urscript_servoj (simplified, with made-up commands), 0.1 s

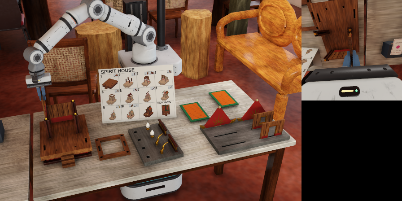R joints 62 51 68 0 61 -63, 375 -599 256, 0 0 -100, 0 -100 0, 5. Torso joints 608. Base. Camera 1901 -465 1105, -82 22 -52, 27 96 -2
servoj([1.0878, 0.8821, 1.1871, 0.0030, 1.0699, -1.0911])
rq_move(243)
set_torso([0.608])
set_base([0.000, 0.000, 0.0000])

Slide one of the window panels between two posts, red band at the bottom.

servoj([1.0875, 0.8964, 1.1918, 0.0030, 1.0512, -1.0909])
rq_move(255)
